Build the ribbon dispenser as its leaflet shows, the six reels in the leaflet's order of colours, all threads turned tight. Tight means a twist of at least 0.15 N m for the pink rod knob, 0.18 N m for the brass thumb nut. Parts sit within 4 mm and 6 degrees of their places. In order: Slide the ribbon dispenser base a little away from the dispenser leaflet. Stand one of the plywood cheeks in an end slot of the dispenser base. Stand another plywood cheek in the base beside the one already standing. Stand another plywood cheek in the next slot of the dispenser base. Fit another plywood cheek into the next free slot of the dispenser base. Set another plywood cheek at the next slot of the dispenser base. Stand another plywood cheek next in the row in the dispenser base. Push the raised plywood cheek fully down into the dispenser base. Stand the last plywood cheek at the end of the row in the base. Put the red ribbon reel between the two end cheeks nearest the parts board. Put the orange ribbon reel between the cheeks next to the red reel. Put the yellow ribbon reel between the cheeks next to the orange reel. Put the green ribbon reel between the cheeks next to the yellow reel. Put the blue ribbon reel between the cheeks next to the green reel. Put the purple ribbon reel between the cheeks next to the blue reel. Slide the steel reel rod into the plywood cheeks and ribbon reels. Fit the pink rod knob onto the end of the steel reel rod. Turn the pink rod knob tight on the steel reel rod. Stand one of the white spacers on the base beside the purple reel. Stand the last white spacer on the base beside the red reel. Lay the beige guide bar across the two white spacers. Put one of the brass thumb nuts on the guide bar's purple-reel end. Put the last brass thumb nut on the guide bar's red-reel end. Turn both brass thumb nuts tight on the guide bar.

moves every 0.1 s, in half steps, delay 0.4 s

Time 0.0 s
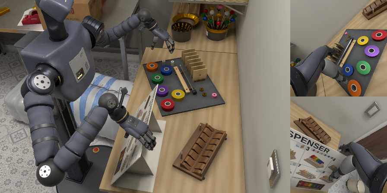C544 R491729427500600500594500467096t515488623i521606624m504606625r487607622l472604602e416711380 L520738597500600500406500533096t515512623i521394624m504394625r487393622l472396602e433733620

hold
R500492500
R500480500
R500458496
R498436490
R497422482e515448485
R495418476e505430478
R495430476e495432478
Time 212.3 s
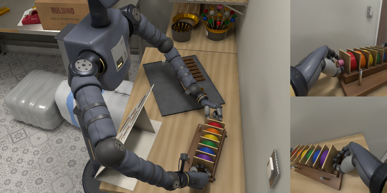C544 R556774419525558577592512462015t514526624i515568626m507544568r491540560l479540555e469686381 L583774483506559419421552533014t516473624i515432625m507456568r491460561l479460554e525727592

R496504501482502456500 L507504497533502573500t500496500i500505500
R498502502489500471500t500504501i500494500l500500501 L502500500520502545500t499496500i500506500
Rt500505499i501493498 Lt500498499i500504499
R500498502504500511500t501513496i503485495m500500497r499501498l500500498 L495500503493500482500t501489497i502512496m500500498r500499498l501499498
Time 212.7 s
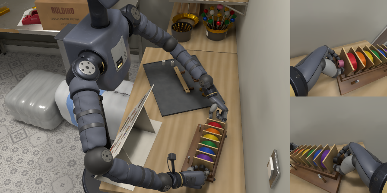C544 R556773419541557571591480463018t514523624i515570626m507543569r491540562l479539556e459698381 L583774483464569437408487538017t515476624i515430625m507456570r490460562l479461556e533723587

R502498502513500529500t502522493i504478492r500500497l501500497 L493498505482500454500t502480494i503519493m500500497r500500497
R504496501518500542500t502522492m500500497 L491500506470500425500t503478493i504521492l501499497
R506496499521500551500t503524493i503479493m500500497r500500497l501501497 L489498506461500407500t502478493m500500497r500500497
R504498499519498548500m500500497r500500497 L485500505457500404500i504521492m500500497r500500497l501500498
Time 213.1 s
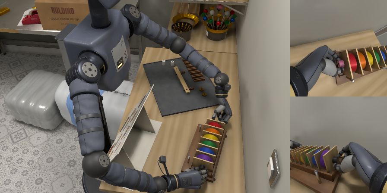C544 R556774418554553565584459465013t515526625i515566626m507543574r491540566l479539560e456705384 L583774482440560447420451534013t515473624i515435626m507456574r490460566l478461559e541718577

R504498499518500542500t503523493m500500497l500500498 L487500506460500409500m500500497l500500498
R504500499514500533500i503479492m500500497r500500497l500500498 L489502504466498422500m500500497r500500497l500500498
R504498499510500524500 L491504502473500438500
R502498500505500515500m500500497r500501497l500501498 L494504501484500464500m500500497r500499497l500499498
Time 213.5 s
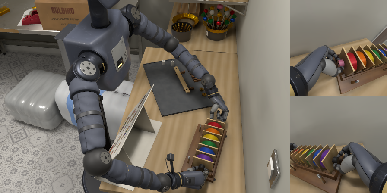C544 R556774419538558572591488461012t515527624i516564625m507544570r490540562l479540556e459697381 L583774483473570434408501539010t516471624i516436625m507456571r490460563l479460556e530725589

R500498500 L498500502492500486500
Lm500500497r500499498l500499498
Rm500501498r499501499l500501498
Rt503520494i502482494 Lt501481494i501518494r500499499
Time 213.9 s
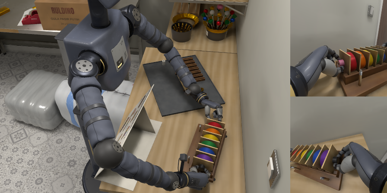C544 R556774418524558578591515462012t514527624i516564625m507544566r490540559l479540554e470686381 L582774483510556418426559531010t516471624i517436625m507456567r490460559l479460554e524728592

Rt501508498i500492498m500500499r500501500l500500499 Lt500492498i500508498
R500500502498498498500t500499500i500501500m500499501r501499501l500499501 L498498500502500502500t500501500i501500500m500500501r500500501l500500501
R498500502497498493500t500498500i501502500 L500498498507500516500t500502500i501498500
R498498502496500489500t500497500i501503500 L504496499516500536500t500503500i501497500
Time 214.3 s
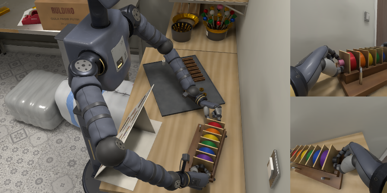C544 R556774418522558579591518462012t514527624i516564625m507544564r490541557l479541552e471684381 L582774483513553416429564529010t516471624i517436625m507456564r490459557l478459552e524729591

R497498504494500480500t501496500i501503500 L507494497522500553500t500503500i500497500
R495500503489500473500i500504500m500500504r500499502l501499503 L507496497528500568500e505496497
R494502501486500469500i499503500m500500506l501499504 L509498496535502582500
R496500499484500464500t501504500i499498500m499500509r499500508l501499507 L513500496540500591500t499498500i498501500m499500510r500501508l501502507
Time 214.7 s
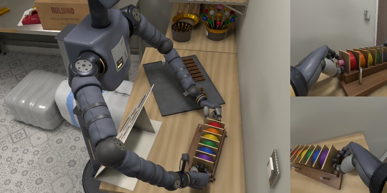C544 R556774419523558578591515462015t514525624i515566626m507544564r491541558l478541552e470685381 L582774483511555417426560531013t516473624i517434625m507456564r490459558l478459552e524729591

R496502501478500445500t500506500i499495500e458566516 L513502496537500584500t499496500i498504500
R494504501470502425500 L509502498532502569500t499496500i499504500
R492504500476502443500t500505500i500494500l500500501 L504500501520502543500t500496500i500505500m500500502
Rt500503499i500496499 L500500502508502514500t500498500i500504499
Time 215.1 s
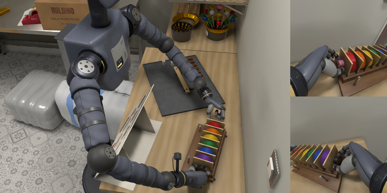C544 R556774419533559574592496462020t515522624i516570626m507543567r491540559l479540554e462694380 L583774483480568430408513538017t516476624i517432625m507456565r490459558l478459553e527726591

R502498502509500518500t501511497i502488496m500500499r500500498l500500498 L497500504494500480500t501489497i502512496m500500498r500500498l500500498
R506496503523500551500t501519494i503480493m500500497r500500497 L493498505482500456500t502481494i503520493m500500497r500500497l501500497
R504496501521500551500t502523493i503478492l501500497 L491498506470500431500t502478493i503521492m500500497
R502498498512500531500i503479493m500500497r500500497 L487498506464500414500i504522492m500500497r500500497l501499497
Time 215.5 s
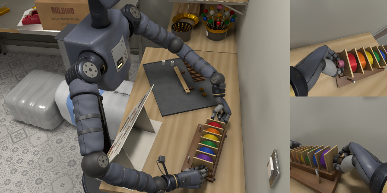C544 R556774418557552564581453466013t515527625i515567626m506543574r490540566l479539560e454707385 L583774482446563444416459535013t515473624i515434626m506456574r490460566l479461559e538720580

R500500498507500518500m500500497r500500497l501500497 L485500505462500411500m500500497r500500497
R500498498506500513500m500500497 L489502504465500418500m500500497l500500498
R502498500504500511500m500500497r500500497l500500498 L493504505471498429500t501479493m500500497r500500497l500500498e493506503
R502500498502500509500t503520494i503482494l500500498 L493504503474500444500t501482495i502518494
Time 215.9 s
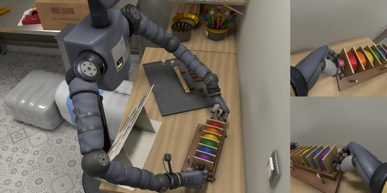C544 R556774419544557570590477462012t514527624i515564625m506543571r490540563l479539558e456700382 L583774483465569437408489539010t516471624i515436625m506456572r490460563l479461557e532724587

Rt501508498i501493498m501500500r500500499l500500499 L494502501484500466500t500492498i500508498m501500500r500500499l500499500
Rt500499500i500501500m500500502r500500502l500500501 L498498502494500489500t500501500i500499500m500500502r500500502l500500501
R498498502498500498500t500498500i500502500r500500502 L500498500506500513500t500502500i501498500r500500502
R500500502499500496500t500497500i500503500 L504496499514500535500t500503500i501497500
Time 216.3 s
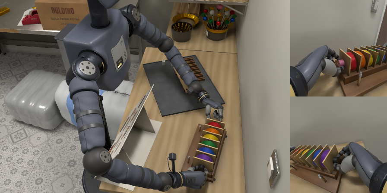C544 R556774419537558572592489461011t514527624i515564625m506543568r490540560l479539555e459697381 L583774483505560421421551534010t516471624i517436625m506456568r490460560l479460554e525728592

R500500502498500491500t500496500i500503500 L509496498522500555500t500503500i500497500
R498500502496500489500 L509496498530500569500t500503500e499502496
R498500500494500487500i500502500m500500502r500500502l501500502 L509496496534502580500i499498500m500500502r500500502l501500502e517496477
R498500500494500487500t501503500i500499500m500500505r500501505l500500504 L511500496538500589500t499498500i498501500m500500505r500500505l500501505e549478456
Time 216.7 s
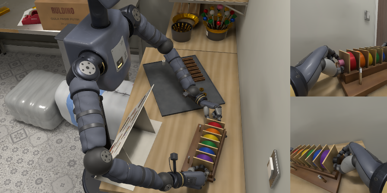C544 R556774419537559572592490461014t514526624i515566625m506543569r490540561l479539555e459696381 L582774483511555417427561531013t516473624i516434625m506456569r490460561l479460555e525728591

R498502500494500489500t501506500i500495500 L511500496537500584500t499495500i499504500
R500502500496500491500t501506500i500496500 L511502498532500569500i499505500
R500500500497500493500t501505500i500495500 L504502499520502545500t500496500i500505500
R500498500500500498500t500502499i500497499 Lt500499500i500502500
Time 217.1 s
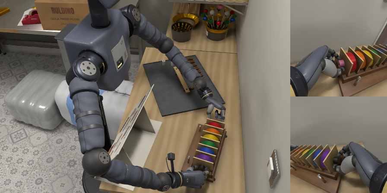C544 R556774419541558571591482462019t514522624i515569625m506543569r490540561l479539556e457699381 L583774483481568430409513538018t516476624i516431625m506456570r490460561l479460555e526728590

R500498502505500507500t501510497i502489497m500500498r500500498l501500499 L495500503497502485500t501490498i501510497m500500499r500500499l501499499
R502498502507500518500t501519494i503481493m500500497r500500497l501500497 L493498505484500456500t502482495i503518494m500500497r500500497l501500497
R502498500511500527500t502523493i503478492m500500497 L491498506472500432500t503478493i504522492
R502498500514500531500m500500497r500500497 L487498506464500414500t502479493m500500497r500500497l501500497
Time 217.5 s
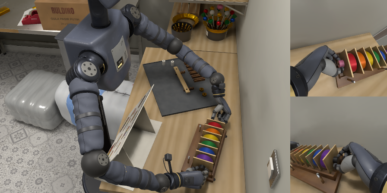C544 R556774419545557569589475462014t515527625i515567626m506543574r490541566l478539559e456701382 L584774482447563444415460535013t515473624i515434626m506456574r490460566l478461560e537722580

R504498499514500533500i503480493m500500497r500500497l500500498 L487500506462500411500t501478493i503523492m500500497r500500497l501500497
R504498499512498531500m500500497l500500498 L489502504464500420500m500500497
R504500499511498527500t504522493m500500497r499500497l500500498 L493504503468498431500m500500497r500500497l500500498
R504502499508500522500m500500497l500501498 L495504503474500442500
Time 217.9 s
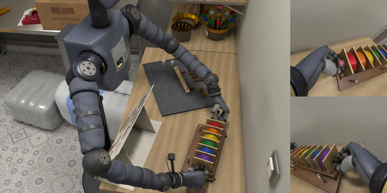C544 R556774419539558572591487461011t514528624i515564625m506543571r491541563l479540557e458698381 L583774483464569438409487539010t516471624i516436625m506456572r490460563l479461557e531725586

R500500498505500515500m500500497r500501497l500501498 L493502503483500462500m500500497r500499497l500500498
hold
Rm500501497r500501498l500501498 L498500500497500495500
Lm500500497r499499499l500499499
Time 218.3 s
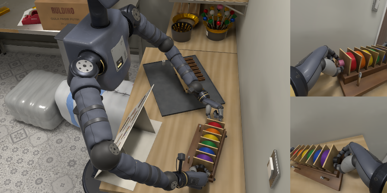C544 R556774419525558578592511462011t514528624i515564625m506544568r490540560l479540554e468688381 L583774483504561421420549534010t515471624i515436625m507456568r491460560l480461554e525727593

L500498500500500500500
Rr500501499
Lt501479493i504522492m500499499r500499499l500499499
R500498500t503521493i503481494 Lt501480493i504521492
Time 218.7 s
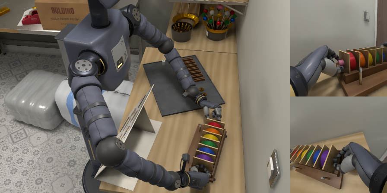C544 R556774419521557579591518462011t514528624i515565625m507544564r490541557l478541552e471684381 L582774483514553416430565529010t515471624i515436626m507456565r491459558l479461553e525728591

Rt501510498i501491498 Lt501490497i502510497
R502500498498500498500t500499500i500500499r500499500 L502500500500500502500t500501500i499500500m500501500r500501501l500501501
R502500500497500493500t500498500i500501500 L504498499506500513500t500501500i499498500
R498500502496500489500t500497500i500502500 L505496497514500531500t500502500i500497500
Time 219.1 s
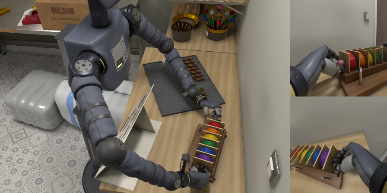C544 R556774419521558579591518462012t514528624i515565625m507545563r490542556l478541551e471684381 L582774483514553416430565529010t515471624i515436626m507456563r490458557l479459551e525728591

R496500501493500482500t500497500i500503500 L507496497521500551500t500503500i500496500
R496498501490500476500 L507496497526500564500t500505500i500495500m500500504r500500502l501500502e488510498
R496500501487500471500t500498500m500500501r500500501l500500501 L507496497531502573500m500501506l500500503
R496500501488502469500t501499500m500499505r500499504l501498503 L511500498537500582500t500502500m500500509r500500504
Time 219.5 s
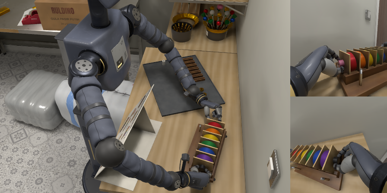C544 R557774419523558578591514462015t514526624i515567625m507545563r490541556l478541551e470685381 L583774483510556418425559531013t515473624i515434626m507456563r490459557l478460552e526728591

R495502503484500456500t501506500i500497501m500499511r500499510l501498508 L513500496537500584500t500494500i500506500m499500509r500500507l500501506
R495502503472500434500t501505500e461574525 L511504498534500576500t500494500
R492504500470502433500t500505500i500496500 L504504499524502555500i500507500
R494502501483502460500t500499500i500494500 Lt500499500i501505499
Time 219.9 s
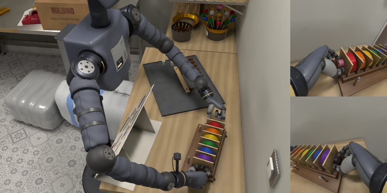C544 R556774419534559574592495462019t514523624i515569625m507545563r490541557l478541552e462693380 L583773483478569430408510538020t515478624i515429626m507457567r490459559l478460554e525728591

R500500502502500500500t500507498i501491498r500500499 L498500502499502494500t501493498i501509497m500500499l501500499
R506498501519500540500t502516495i503484495m500500497r500500497l500500498 L495498503486500465500t502484496i503517495m500500497r500500497l501499497
R506498501522500553500t503524492i504478492 L491498504475500440500t502477492i503522492
R502498500515500539500m500500497r500500497l501500497 L489498506466500420500m500500497l501500497
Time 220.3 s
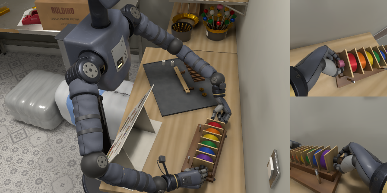C544 R556774418557552563581452466014t515527624i515568626m507543574r490540566l479539559e454707385 L584774482446563444416459535013t515473624i515434626m506457574r490459566l478461560e537722580

R500498500508500522500m500500497r500500497 L487498506464500412500t501478493i503522492m500500497r500500497l500500498
R500498498506500513500m500500497l501501498 L487500504465500418500i504522492m500500497l500500498
R500498498506500511500m500500497r500500497l500500498 L491504504469498429500m500500497r500500497l500500498
R502498500504500511500 L497504506473498440500m500500497r500500497l501499498
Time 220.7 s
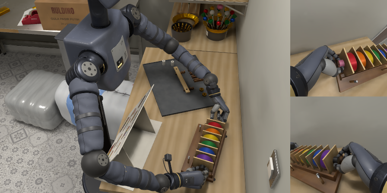C544 R556774419544557570590477462011t515528624i516565625m507544571r490540564l479539557e456702383 L583774483466569436408491539010t516471624i515436625m506457572r490459563l479460557e532725585

R502500498502500509500t502515496i502486496l500500499 L495504503480500453500t501486496i502515495m500500499r500500499l500500499
Rt500504499i500497499m500500501r500500501l500500501 L496500501488500475500t500497499i500504499m500500501r500500501l500500501
R498498500500498498500t500499500i500501500 L498498500498500500500t500501500i500499500m500500502
R498498502499498496500t500498500i500502500 L502498500510500524500t500502500i500498500
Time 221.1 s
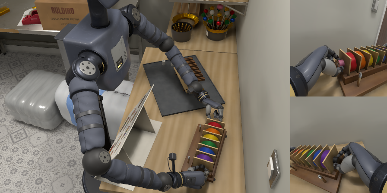C544 R556774419538558572591489461011t515528624i516565625m507544568r491540560l479540555e458698381 L583774483504560420420550534010t516471624i516436625m506457568r490460560l479461554e526726593

R500500500497500493500t500496500i500503500 L506496499518500542500t500503500i500497500
R500500502496500491500i500503500 L507494497522500555500t500505500i500495500m500500501r500500501l500500501
R498500502496500489500 L505494495526502564500t499504500m500500502r500500502l500500502e477528483
R498500500496500489500m500500503r500500502l500500502 L507496495532502575500t499502500m500500502l500500503
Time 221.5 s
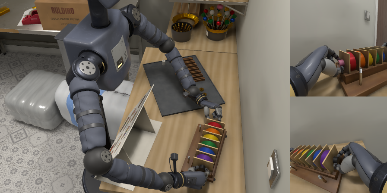C544 R556774419536558573592490462014t515527624i516567626m507544568r491540561l479540555e459696381 L582774483511555417427561531012t516473624i515434626m506457569r491460561l479460555e526727591

R498502500494500489500t500502501i499497500m499500506r499500505l500499504 L513502498537500584500t499497501i499503500m500500504r499500504l500500504
R500500500494500489500t500505501i499495500 L513504498536500580500t500495501i500506500
R500500500496500489500i500495500 L511504498532500569500t500495500r500500503
Rt500506500i500494500m500500501 L504500499520500543500t500494500i500506500
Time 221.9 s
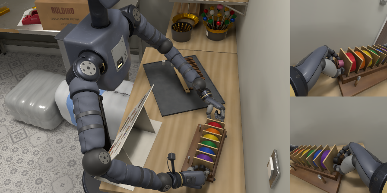C544 R556774419540557571591483462018t515523624i516570626m507544568r491540561l479540555e457699381 L583773482484568428410520538019t516477624i515429626m506457570r491460562l478460556e524729591

Rt501507498i501493498 Lt500494499i500505499
R500498502504500509500t501516495i502485495m500500497r500500497l501501498 L495500503493500482500t501486496i502514496m500500498r500500498l501500498
R502500502508500520500t502522492i504478492 L493500505480500453500t503479493i504521492m500500497r500500497
R504498501511500527500t502523492i504478492m500500497l501500497 L489498506471500429500t502478492i504522491m500500497l501500497e444528561
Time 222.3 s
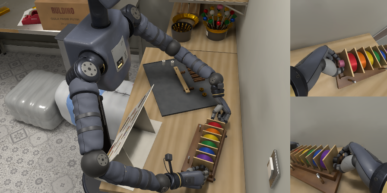C544 R556774419545557569589475463014t515527625i515567626m506543574r490540566l479539559e456701382 L584774482448564443415461536013t515473625i515434626m506457574r490460566l478461560e534725580

R502498500512500531500t503523492i504478492m500500497r500500497l501500497 L487498506464500414500t501477492i503524491m500500497r500500497
R502498498512500531500m500500497 L487498504465502416500m500500497r500500497l501500498
R502498498511500529500m500500497r500500497l500500498 L491502502471500429500i504523492m500500497l500500498
R504500499510500524500m500500497r500501497l500500498 L495504503473498440500m500500497r500500497l500500498e522476514
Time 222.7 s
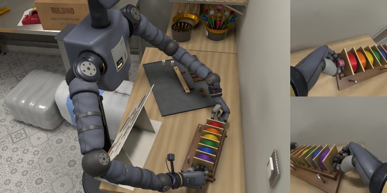C544 R556774419540558572591485462011t515528624i516565625m506544572r490540564l479540558e457700382 L583774482460568439409481538010t516471624i516435625m506457572r490460564l479460558e532726582

R504500501508498520500 L495504505476498446500
R502500498507498516500m500500497r500501497l500501498 L491502502480500457500m500500497r500500497l500499498
L496500501488500475500
Rm500500497r500501498l500501498
